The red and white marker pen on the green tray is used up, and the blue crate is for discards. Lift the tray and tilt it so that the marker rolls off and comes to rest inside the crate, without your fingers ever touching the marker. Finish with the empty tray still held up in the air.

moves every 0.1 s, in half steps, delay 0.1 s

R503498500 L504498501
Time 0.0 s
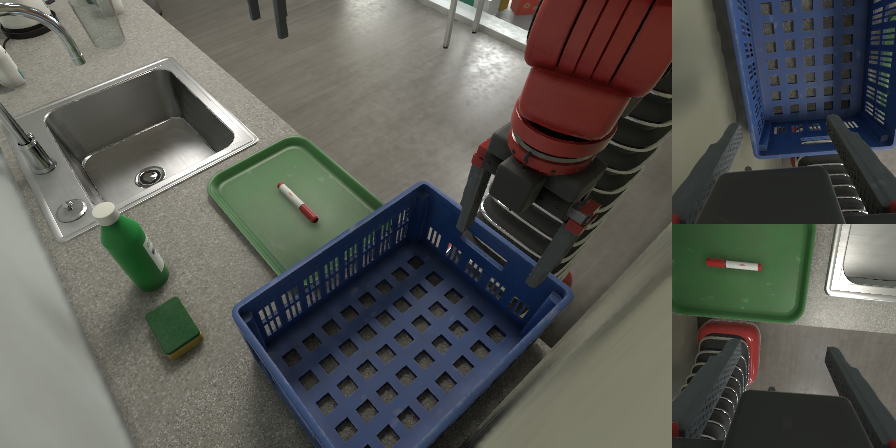C552 R468593437500600500438500578080e507531466 L541593312500600500438500578080e569531352

R503498500 L497500506499502501500
L487502515496506501460
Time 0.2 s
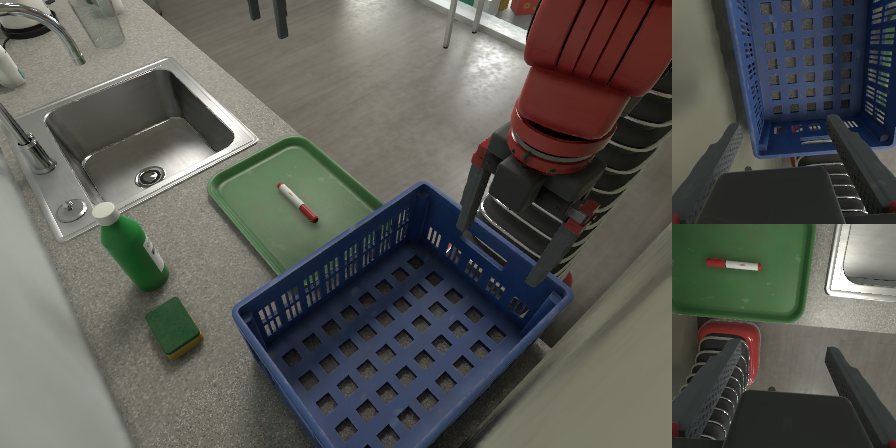C552 R467593437500600500438500578080e507531466 L540593312500600500438500578080e569531352

L464506535493516501460
L440510559487526501460e461520569
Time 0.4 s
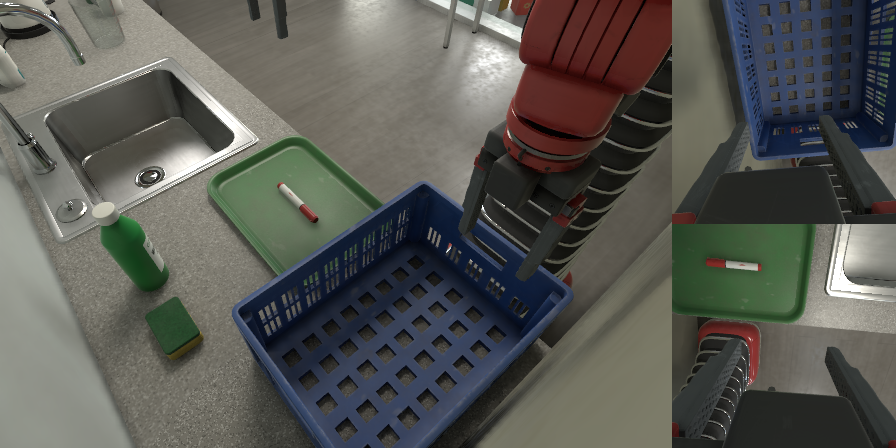C552 R467593437500600500438500578080e507531466 L539593313500600499439501579059e569532353

L419518580484534501460e454512593
Re497498494 L406524596480540503500e450518609
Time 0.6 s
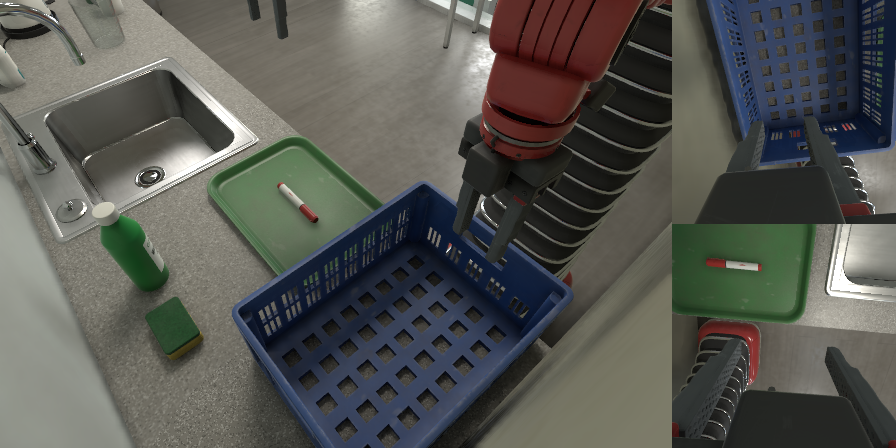C552 R468593437500600500438500578080e507531466 L534594317499600496445503583030e566534356

L402530603479544501500
R504496501 L400534604477546503500
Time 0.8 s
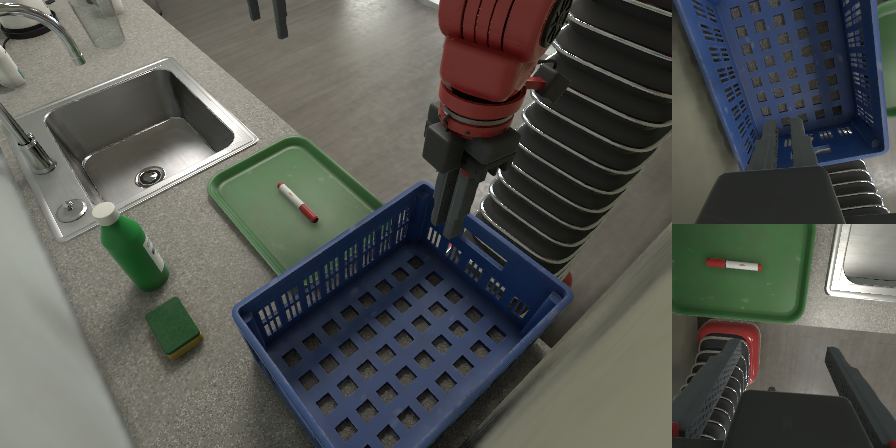C552 R467593437500600500438500578080e507531466 L527596325498600491454507588011e562535365

L403540604476546504500e457550610
Re499498496 L406546604476546504500e465542610
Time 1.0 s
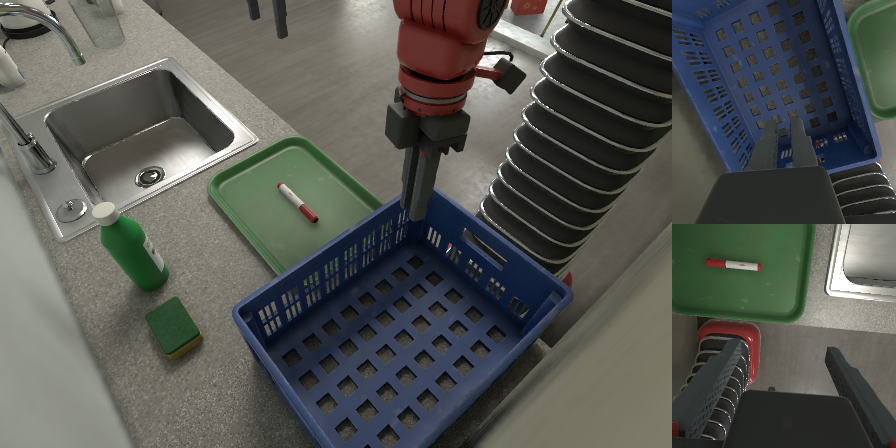C552 R467593437500600500438500578080e507531466 L518599333496599485465512593011e559538373

L409548607476546504500e470542612
Re499500496 L413552608476548504500e475552606
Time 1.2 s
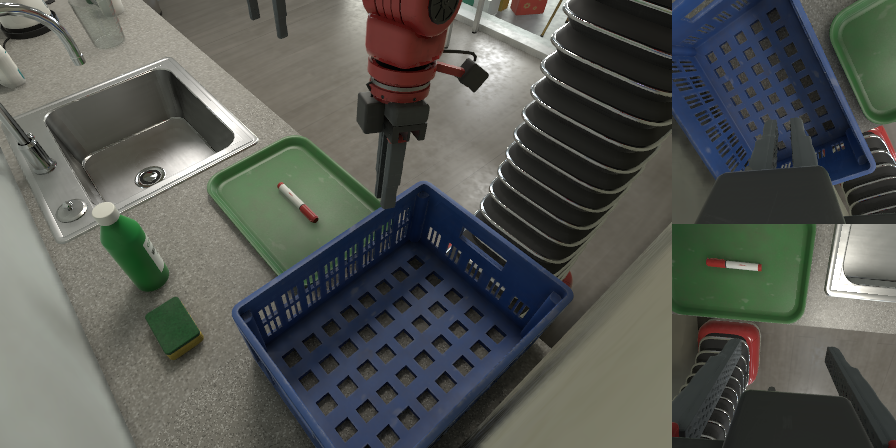C552 R467593437500600500438500578080e507530466 L511603341493598480477518596011e556542382

L420556610476548504500
R504498499 L426560610476548504500
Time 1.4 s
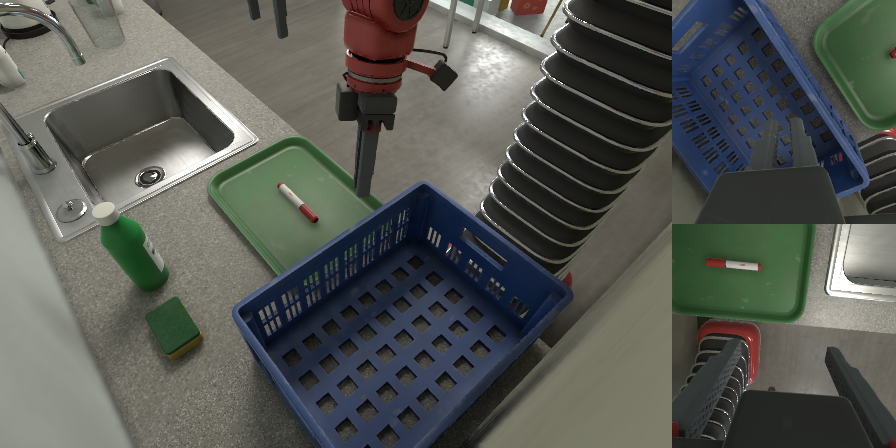C552 R467593437500600500438500578080e507530466 L504607349490596475489524596011e554545390

L433566611476548504500
L440570613476548504500
